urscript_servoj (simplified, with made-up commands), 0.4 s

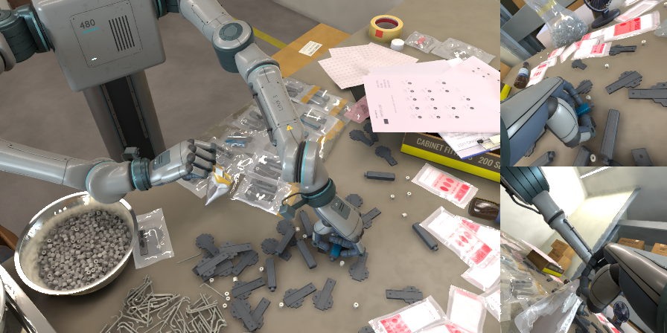R joints 92 43 70 99 -132 30 23, 564 72 908, 29 77 -56, 19 53 83, 0, tips 17 40 104, 20 50 102, 7 32 70, -8 29 64, -17 31 56. L joints 87 10 76 22 -84 -66 80, 788 209 780, 3 -15 -99, -79 -61 7, 7, tips 18 -30 104, 18 -66 105, 6 -36 87, -8 -31 78, -18 -32 71. Torso joints 688. Camera 1129 -127 1562, -60 29 -74, 48 88 -5
right: servoj([1.6064, 0.7502, 1.2153, 1.7271, -2.3079, 0.5150, 0.4080])
right: rq_move(255)
right: set_thumb([0.017, 0.040, 0.104])
right: set_index([0.020, 0.050, 0.102])
right: set_middle([0.007, 0.032, 0.070])
right: set_ring([-0.008, 0.029, 0.064])
right: set_little([-0.017, 0.031, 0.056])
left: servoj([1.5149, 0.1661, 1.3200, 0.3901, -1.4665, -1.1585, 1.3962])
left: rq_move(237)
left: set_thumb([0.018, -0.030, 0.104])
left: set_index([0.018, -0.066, 0.105])
left: set_middle([0.006, -0.036, 0.087])
left: set_ring([-0.008, -0.031, 0.078])
left: set_little([-0.018, -0.032, 0.071])
set_torso([0.688])

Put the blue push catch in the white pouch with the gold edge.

right: servoj([1.6066, 0.7487, 1.2147, 1.7250, -2.3085, 0.5157, 0.4093])
right: set_thumb([0.019, 0.053, 0.095])
right: set_index([0.022, 0.040, 0.094])
right: set_ring([-0.009, 0.029, 0.062])
right: set_little([-0.017, 0.031, 0.057])
left: servoj([1.5104, 0.1582, 1.3206, 0.3756, -1.4662, -1.1545, 1.3877])
left: rq_move(255)
left: set_thumb([0.018, -0.035, 0.104])
left: set_index([0.019, -0.061, 0.104])
left: set_middle([0.006, -0.037, 0.087])
